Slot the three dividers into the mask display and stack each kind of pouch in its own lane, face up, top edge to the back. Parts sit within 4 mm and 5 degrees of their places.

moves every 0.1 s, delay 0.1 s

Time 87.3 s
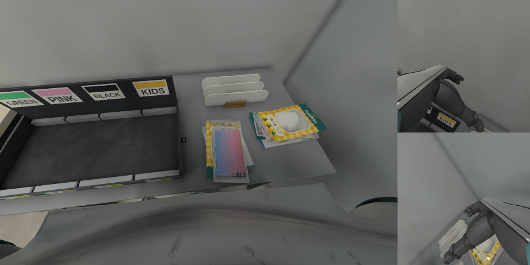C560 R598538307418531549557528577096t515488623i521606624m504606625e624582231 L460503315568543560567498426096t515512623i521394624m504394625e381516266 E495561

hold
L498496498501499500500
L494489495503498500500
L488478490507496499500
L481467484511494499500
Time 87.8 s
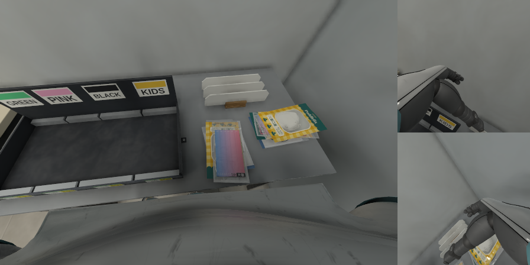C560 R598538307418531549557528577096t515488623i521606624m504606625e624582231 L459500313567541563569500427096t515512623i521394624m504394625e381515265 E495561

L476460477514493498500
L474457472515492498500
L473457467515492497500
L473459464515492497500e492493474
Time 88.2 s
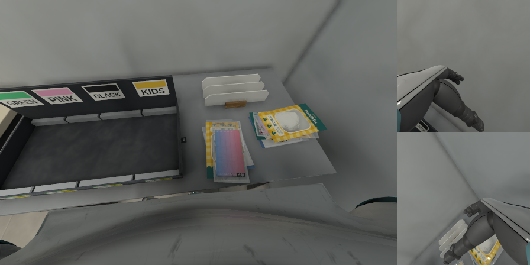C560 R598538307418531549557528578096t515488623i521606624m504606625e624582231 L448482303560524576576512436096t515512623i521394624m504394625e378512258 E495561

L473462461515493496500
L474465459515493496500
L474469456515493496500
L475472453515493495500
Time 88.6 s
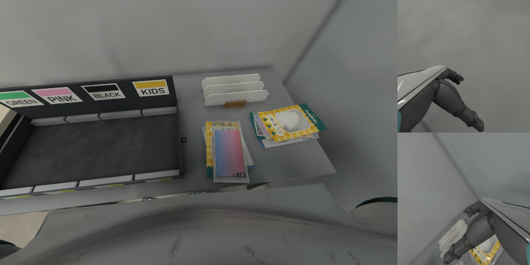C560 R598538307418531549557528577096t515488623i521606624m504606625e624582231 L435463284551500586584522451096t515512623i521394624m504394625e374510244 E495561

L476476453515494495500
L477480455514494495500
L482486463511495496500e496502482
L488491475507497497500
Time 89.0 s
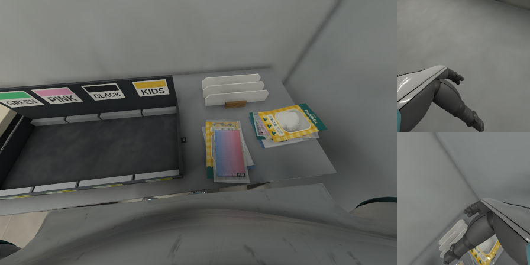C560 R598538307418531549557528578096t515488623i521606624m504606625e624582231 L426454266543481588589524462096t515512623i521394624m504394625e373510238 E495561

L494496487504499498500
L498499495
hold
hold
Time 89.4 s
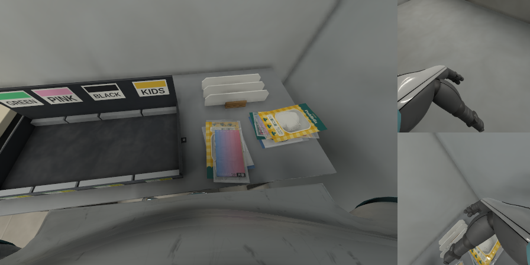C560 R598538307418531549557528577096t515488623i521606624m504606625e624582231 L423452261541475588590524465096t515512623i521394624m504394625e372511234 E495561

B499501501
L500500501 B496507506
B491518516
B485530527
B479540535
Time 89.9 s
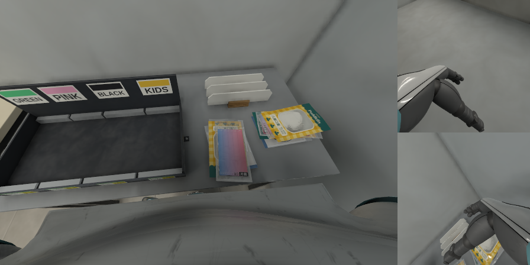C560 R598538307418531548556529578096t515488623i521606624m504606625e621582231 L424452261541476588590524465096t515512623i521394624m504394625e369510231 E495561

B475548541
B472552546
B471552547
B472551546
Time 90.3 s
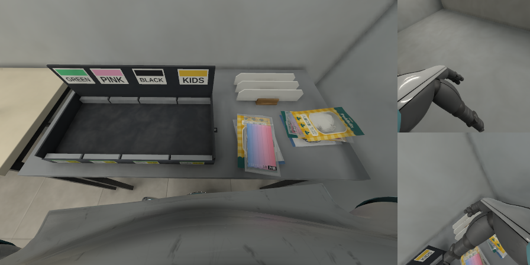C560 R598538307418531548556528578096t515488623i521606624m504606625e621582231 L423452261541475588590524465096t515512623i521394624m504394625e369511230 E495561

B475547542
B479540536
B483530527
B489519518
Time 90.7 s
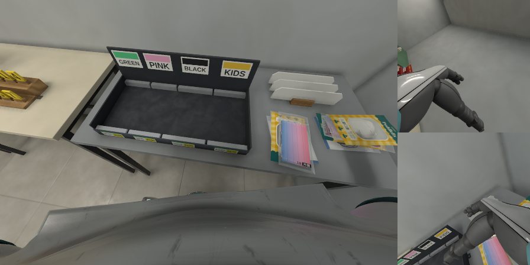C560 R598538307418531549557528578096t515488623i521606624m504606625e625582231 L423452261541475588590524464096t515512623i521394624m504394625e373511235 E495561

B496508508
hold
hold
hold
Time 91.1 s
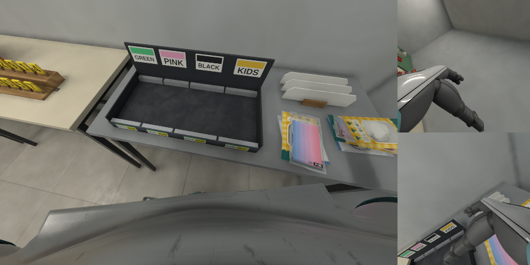C560 R598538307418531549557528577096t515488623i521606624m504606625e624582231 L423452261541475588590524464096t515512623i521394624m504394625e372511234 E495561

hold
hold
hold
hold
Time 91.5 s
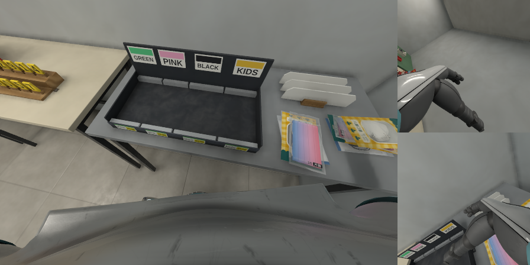C560 R598538307418531549557528577096t515488623i521606624m504606625e624582231 L423452261541475588590524464096t515512623i521394624m504394625e372511235 E495561

hold
hold
R500505501e499506503 L500505501e503501512
R500513501e498515507 L500513503e506505523
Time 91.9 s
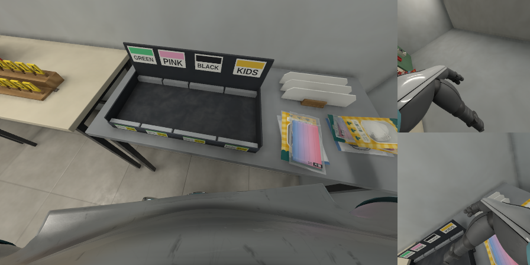C560 R598538307418531549557528577096t515488623i521606624m504606625e624582231 L423452261541475588590524464096t515512623i521394624m504394625e372511235 E495561

R500521502e497523508 L500520504e504513518
R500525502e496527508 L500524503499500500500e500519506
R500524500500500500500e496526507 L500524499e499521500
R500520498e499523507 L500520497e499519500
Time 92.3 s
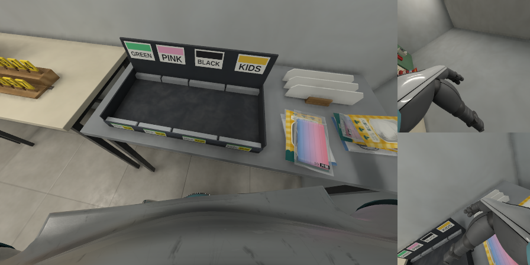C560 R598539305418531549557528577096t515488623i521606624m504606625e622584230 L424453259541476588590524464096t515512623i521394624m504394625e373509238 E495561

R500512498e502516508 L500513497501500500500e501513501
L500505498e501506500
R500500499 L500500498
hold
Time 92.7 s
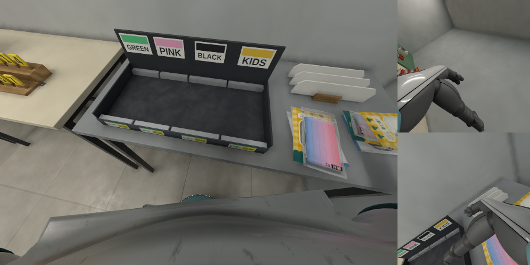C560 R599537301418531549557529577096t515488623i521606624m504606625e623583230 L424452255541475588590524465096t515512623i521394624m504394625e374507235 E495561

hold
hold
E496497
E478481
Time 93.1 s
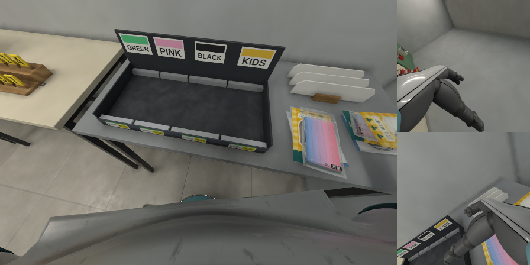C560 R599538301418531548557529577096t515488623i521606624m504606625e623584230 L424452255541475588590524465096t515512623i521394624m504394625e374507235 E495561

E455461
E441449
E449456
hold
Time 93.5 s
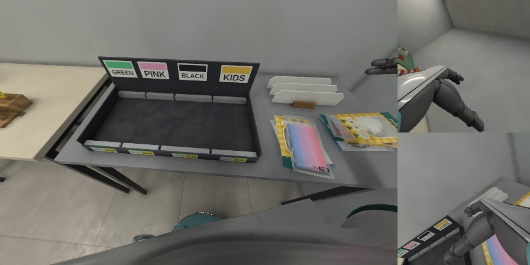C553 R587540314412531536544529585096t515488623i521606624m504606625e622586247 L422454242527475593595524479096t515512623i521394624m504394625e375510214 E486553

hold
hold
hold
hold
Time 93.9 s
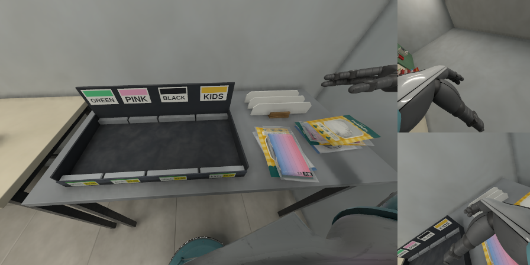C548 R578541322408531526535528589096t515488623i521606624m504606625e620588259 L421456233517475595596524489096t515512623i521394624m504394625e378511200 E480548

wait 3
R500501502
R499502506501499498500
R498503510501498497500e499500509
R497504513501497496500e498500513
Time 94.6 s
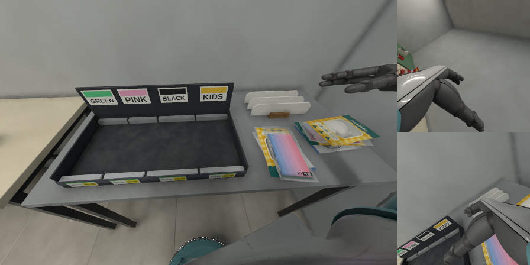C548 R578542323409532525534527590096t515488623i521606624m504606625e620587260 L421456233517475595596524489096t515512623i521394624m504394625e378511200 E480548

R496506517502497494500e498499514
R495508521502496492500e498498516
R493509524502495491500e498497519
R492511526503495489500e498495519
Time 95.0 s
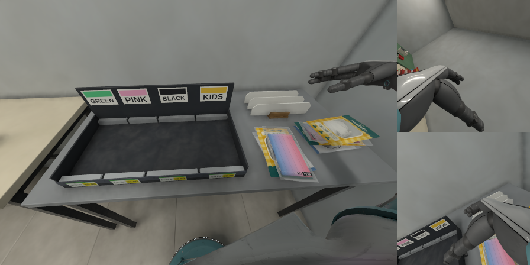C548 R576546332411542520531521593096t515488623i521606624m504606625e619586268 L421456233517475595596524489096t515512623i521394624m504394625e378511200 E480548

R491513528503495487500e497495521
R490514530503495484500e497493524
R490516532503494482500e496491524
R490518532503494481500e496490523
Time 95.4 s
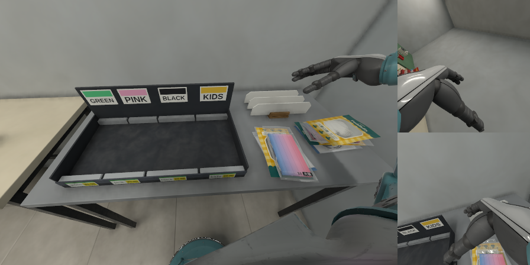C548 R572551343420558515527511596096t515488623i521606624m504606625e618584275 L421455233517475595596524489096t515512623i521394624m504394625e378511200 E480548

R491520532503494479500e496489522
R493521531503494476500e497487522
R496521530502494474500e497486521
R500522529502494473500e497485519
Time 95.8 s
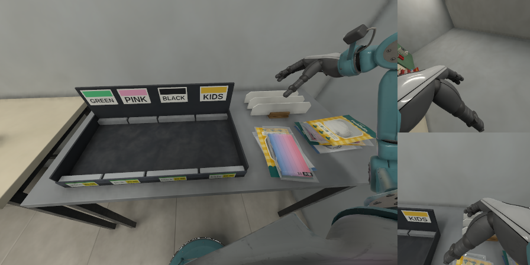C548 R569562358446584511518499598096t515488623i521606624m504606625e616577287 L421455233517475595596524489096t515512623i521394624m504394625e378511200 E480548

R505521528502494472500e497485516
R509521525502494472500e498485514
R513519523501495471500e499485512
R518517521500495471500e499485511
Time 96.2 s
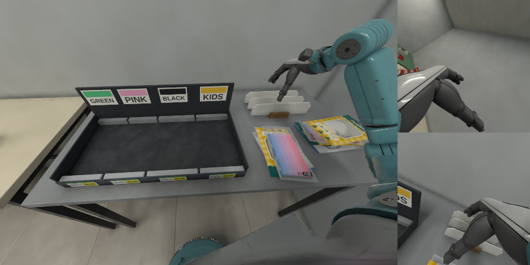C547 R573571369479597509508492599096t515488623i521606624m504606625e615572293 L421456233517475595596524489096t515512623i521394624m504394625e378511200 E480548

R522514518499496472500
R524512515499497473500
R526509513499497474500e501486505
R526506511498497476500e502486504
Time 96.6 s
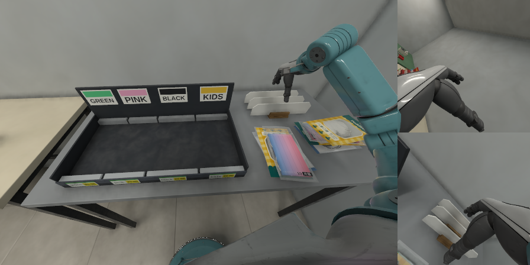C548 R586577377525596508497492600096t515488623i521606624m504606625e615565297 L421456233517475595596524489096t515512623i521394624m504394625e378511200 E480548

R525504508498498478500e502488503
R524503506498499481500e501491502
R521501505498499484500e501492501
R518500504498499487500e501493501
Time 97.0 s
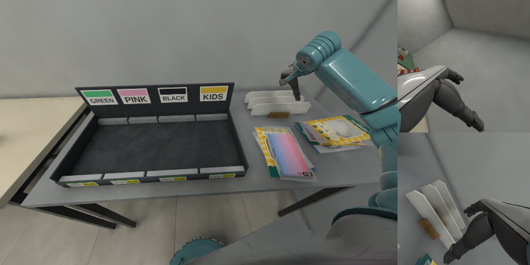C548 R597578380549587506494497600096t515488623i521606624m504606625e616561298 L421456233517475595596524489096t515512623i521394624m504394625e378511200 E480548

R514500502498500489500e501495501
R510500501499500493500e501497500
R505499501499500497500e500497501
Re500500500
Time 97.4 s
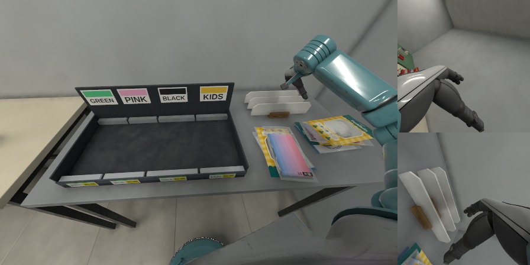C548 R603578381561579504493500600096t515488623i521606624m504606625e616559298 L421456233517475595596524489096t515512623i521394624m504394625e378511200 E480548

hold
R499501500
hold
R500502501t500504501i500497501m500496500
R499507503t500509501i500491501m500491500
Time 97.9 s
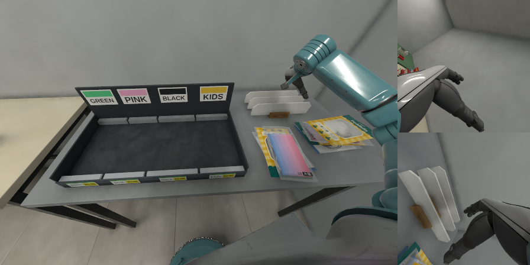C548 R603578381561579504493500600096t515488623i521606624m504606625e616559298 L421456233517475595596524489096t515512623i521394624m504394625e378511200 E480548

R499514507500500499500t500510501i500489501m500488500
R499521511t500513500i500488500m500488500
R499523512t500512500i500489500m500488500
R499520510501500500500t500512500i500489500m500488500
